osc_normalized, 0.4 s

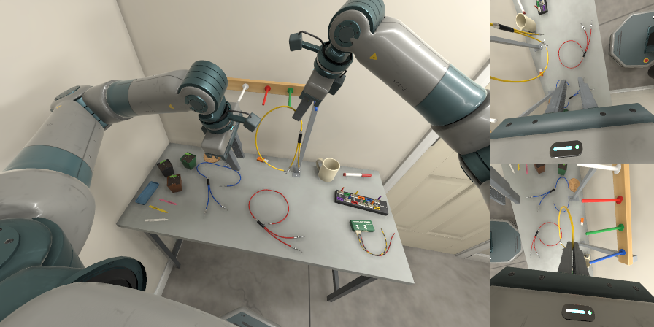R 644 83 479, 26 25 -93, 96 -10 24, 4. L 482 205 392, 28 -10 -96, -96 -10 -27, 30. Camera 130 33 815, 62 26 -74, 39 -92 0

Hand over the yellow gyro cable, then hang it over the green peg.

[0.250, 0.011, -0.031, 0.000, 0.000, 0.000, 1.00, 0.000, 0.000, 0.000, 0.000, 0.000, 0.000, 0.53]
